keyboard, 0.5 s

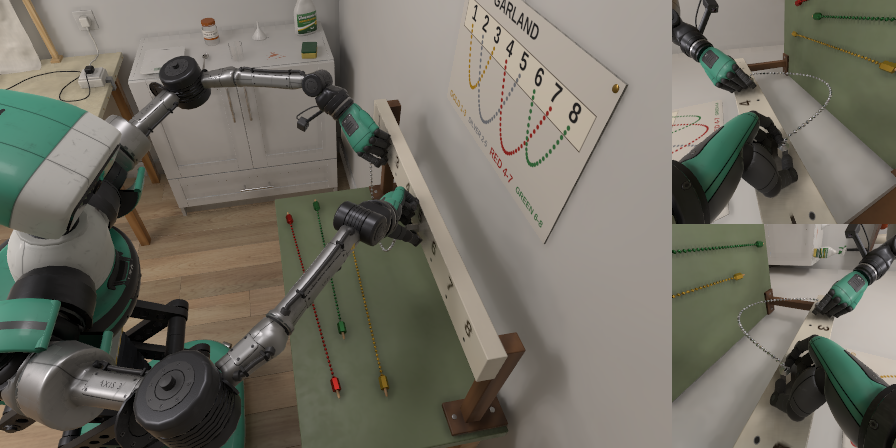R 143 624 557, 77 63 10, -22 12 97, 8, tips 20 31 106, 18 62 108, 6 45 62, -10 43 56, -22 42 51. L 104 623 795, 78 61 17, -12 -12 99, 8, tips 20 -31 106, 18 -62 108, 6 -46 62, -10 -43 56, -22 -42 51. Base. Camera 869, -2 73 68, 100 2 0

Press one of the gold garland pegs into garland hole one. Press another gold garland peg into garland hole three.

R> a62 f19 s30 e9 z9 thumb -2 -5 -1 index -1 7 0 middle 0 -1 10 ring 0 -2 7 little 0 -2 6 L> a62 f19 s15 q8 z9 thumb -3 4 1 index -1 -8 -1 middle 0 1 10 ring 0 3 8 little 0 2 6
